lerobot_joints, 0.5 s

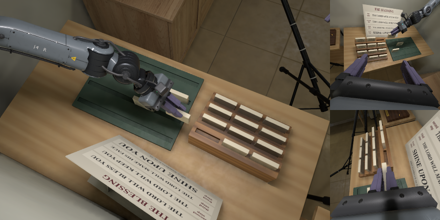R joints -16 61 -44 115 13 -25 -134, 363 -265 194, 68 26 -69, 35 -94 0, 13. L joints 60 57 -72 108 -52 20 -131, 438 115 407, -5 -78 -63, -100 2 5, 94. Torso joints 757. Base. Camera 587 -453 998, -30 19 -94, 66 75 -6
{"right_j1.pos": -15.9, "right_j2.pos": 61.3, "right_j3.pos": -43.9, "right_j4.pos": 115.0, "right_j5.pos": 12.6, "right_j6.pos": -24.6, "right_j7.pos": -134.3, "right_grip.pos": 13, "left_j1.pos": 59.6, "left_j2.pos": 57.4, "left_j3.pos": -72.2, "left_j4.pos": 108.3, "left_j5.pos": -51.6, "left_j6.pos": 20.0, "left_j7.pos": -131.2, "left_grip.pos": 100, "t1.pos": 756.6, "forward.pos": 0.0, "left.pos": 0.0, "turn_left.pos": 0.0}

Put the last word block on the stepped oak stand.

{"right_j1.pos": -0.8, "right_j2.pos": 50.2, "right_j3.pos": -43.4, "right_j4.pos": 104.7, "right_j5.pos": -0.9, "right_j6.pos": -28.3, "right_j7.pos": -131.8, "right_grip.pos": 0, "left_j1.pos": 59.5, "left_j2.pos": 57.4, "left_j3.pos": -72.2, "left_j4.pos": 108.3, "left_j5.pos": -51.5, "left_j6.pos": 20.0, "left_j7.pos": -131.1, "left_grip.pos": 100, "t1.pos": 756.6, "forward.pos": 0.1, "left.pos": -0.1, "turn_left.pos": 0.0}
